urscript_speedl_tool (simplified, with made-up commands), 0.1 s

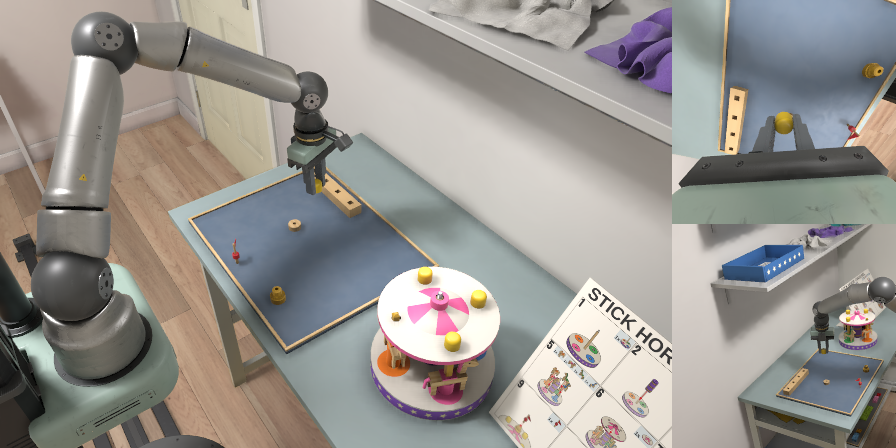R -69 767 990, 1 100 1, -58 1 -82, 24. Camera 1708, -2 67 75, 100 3 0

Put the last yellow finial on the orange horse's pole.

speedl(in_tool([0.208, 0.146, -0.127, -0.04, -0.07, -0.44]), a=5)
rq_move(252)
